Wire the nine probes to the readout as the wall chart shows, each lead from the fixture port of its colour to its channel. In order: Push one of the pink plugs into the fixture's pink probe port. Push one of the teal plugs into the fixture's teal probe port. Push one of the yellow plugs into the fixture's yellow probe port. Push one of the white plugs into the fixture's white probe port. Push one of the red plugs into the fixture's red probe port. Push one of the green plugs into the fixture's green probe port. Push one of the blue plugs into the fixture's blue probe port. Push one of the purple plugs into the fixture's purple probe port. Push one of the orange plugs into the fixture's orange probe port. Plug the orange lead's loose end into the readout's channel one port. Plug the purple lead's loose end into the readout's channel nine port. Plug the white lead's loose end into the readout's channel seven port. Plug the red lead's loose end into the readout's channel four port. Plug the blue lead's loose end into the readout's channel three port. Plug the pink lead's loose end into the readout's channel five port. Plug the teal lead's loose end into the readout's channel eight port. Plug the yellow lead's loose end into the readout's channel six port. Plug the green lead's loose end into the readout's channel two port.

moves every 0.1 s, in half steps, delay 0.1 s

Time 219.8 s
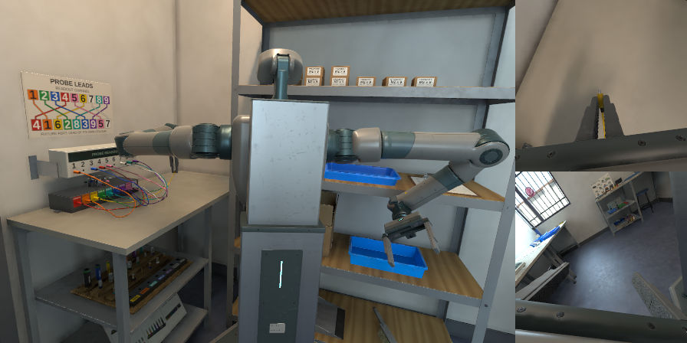C512 R625604445475533409431559541128e680518466 L383587645495593538599501511010e365536539

L613494426e491496485
L608496418
L598492407
L588488398
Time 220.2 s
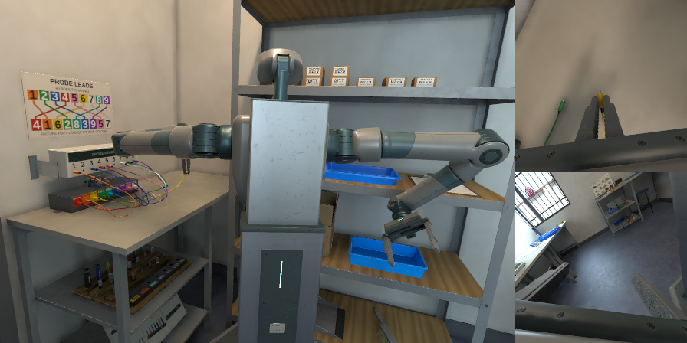C512 R625604445475533409431559541128e680518466 L403586633495592538599501511010e363535536

L574484390
L562478383498500499500
L540470378498494499500
L518460375498488499500
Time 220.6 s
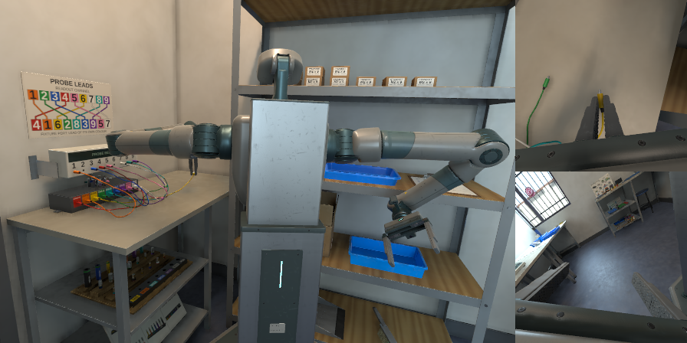C512 R625604445475533409431559541128e680518466 L416582614495592538599501511010e360534531

L491452377496478498500
L469446383496470498500
L447440393496462498500
L431438401498456499500
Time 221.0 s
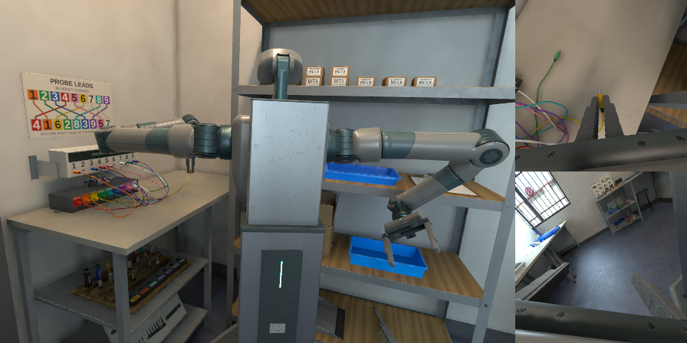C512 R625604445475533409431559541128e680518466 L414574593490592537597500525010e355529520

L418442411498454499500
L410448419498454499500
L405454427498454499500
L399462436498452499500
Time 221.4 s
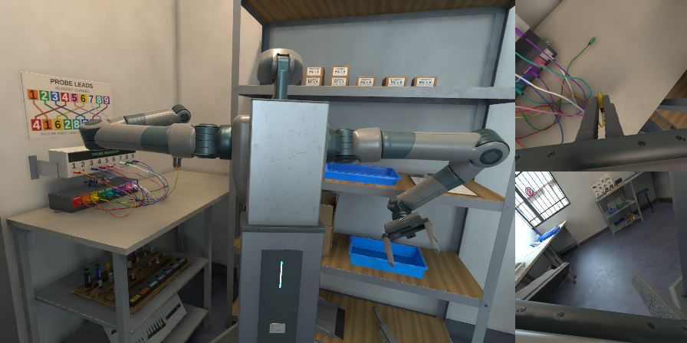C512 R625604445475533409431559541128e680518466 L400564578481593533586500550010e351524505

L392470446497452501500
L387478455497454501500
L383488464499454502500
L377496472500454500500
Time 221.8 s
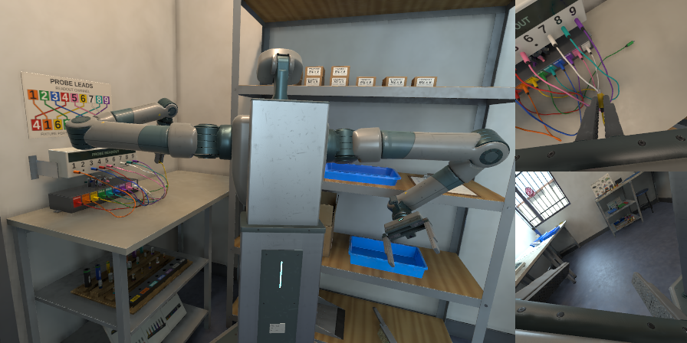C512 R625604445475533409431559541128e680518466 L381559568474593525568500573010e349521490

L371504483500454500500
L369510493502456501500
L370518504501462503500
L377524513501468503500
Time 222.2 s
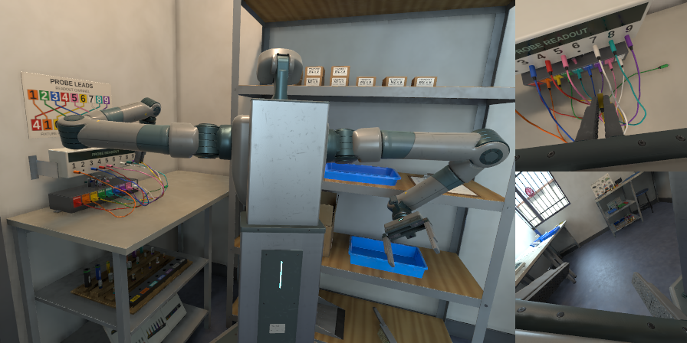C512 R625604445475533409431559541128e680518466 L359560565469594516546500589010e349520479

L394526520501478503500
L413524520501486503500
L446516514
L475508507
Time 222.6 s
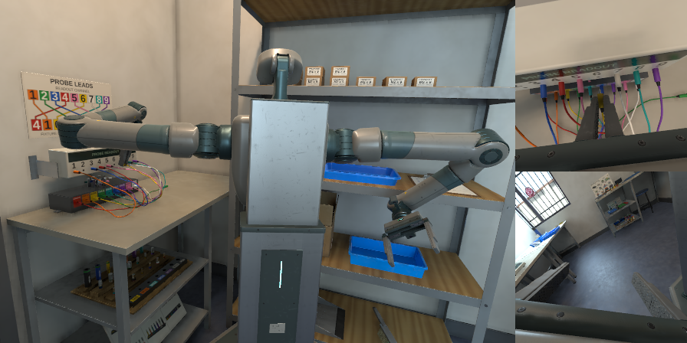C512 R625604445475533409431559541128e680518466 L342564568467593512534500594010e349520479

hold
L500498500
hold
hold
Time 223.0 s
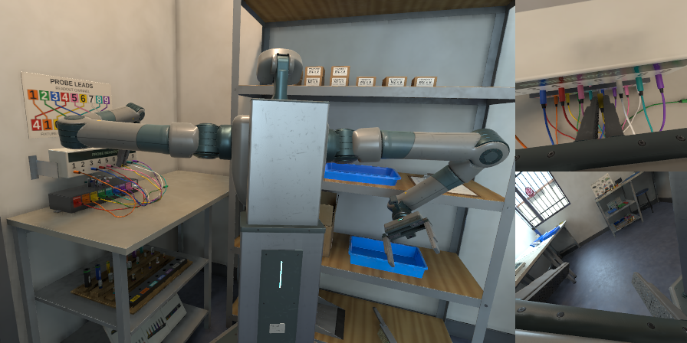C512 R625604445475533409431559541128e680518466 L339566569466593512533500594010e349520479

hold
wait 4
L494496504
L486496507500502500500
L476496510
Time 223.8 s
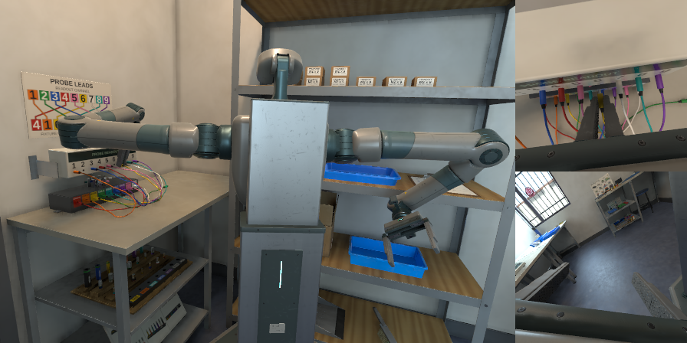C512 R625604445475533409431559541128e680518466 L338566569466593512533500594010e349520479

L472498510
L470498509
L469498511
hold
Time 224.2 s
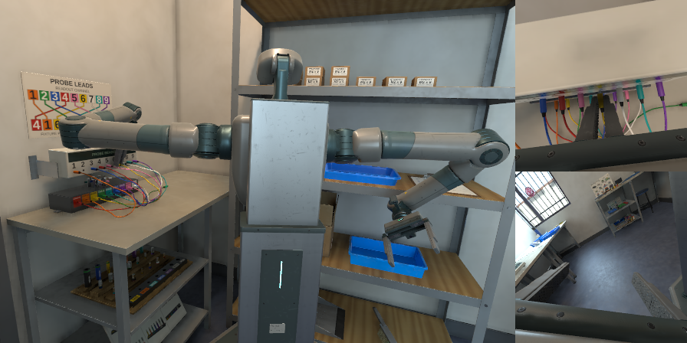C512 R625604445475533409431559541128e680518466 L335565571467594512534500594010e349520481

hold
L482498506
hold
hold
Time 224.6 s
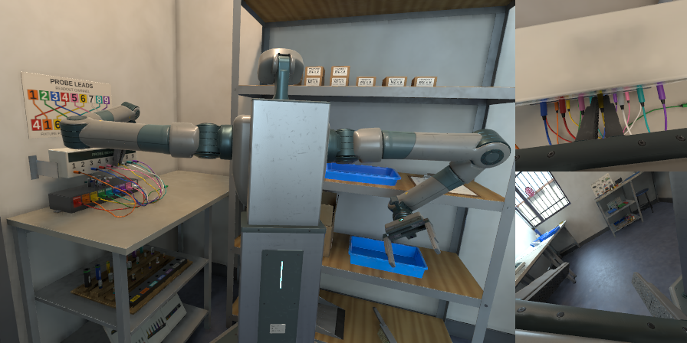C512 R625604445475533409430559541128e680518466 L333565571468594511534501594010e349521482

hold
L495498502
L503498499
L505498498
hold
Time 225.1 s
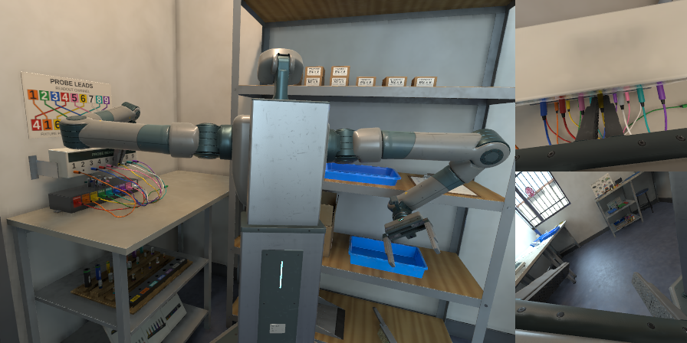C512 R625604445475533409431559541128e680518466 L333565571467594512534500594010e349520481

hold
hold
L504496500500500500517
hold
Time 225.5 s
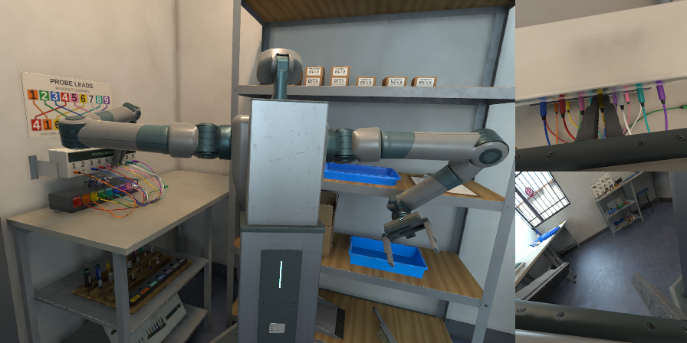C512 R625604445475533409431560541128e680518466 L333565571465593512534500594010e349520480

hold
L502498496
L504486495
L509464493
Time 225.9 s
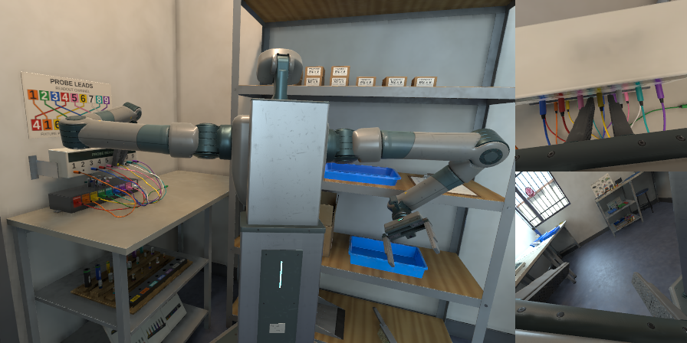C512 R625604445475533409431559541128e680518466 L334565571466593512534500594027e349520481

L526436496500504500500
L547416502498512499500
L571418517499522497500
L592440539497530497500
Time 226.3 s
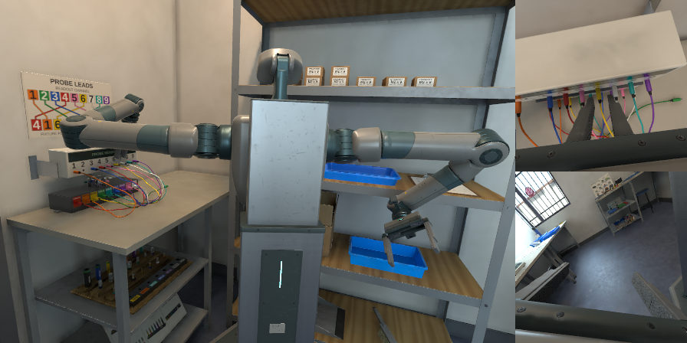C512 R625604445475533409431559541128e680518466 L339554571466593514538500593027e349520483

L599468559496538494500
L596494575496542494500
L586510584496544494500
L574522587496544494500
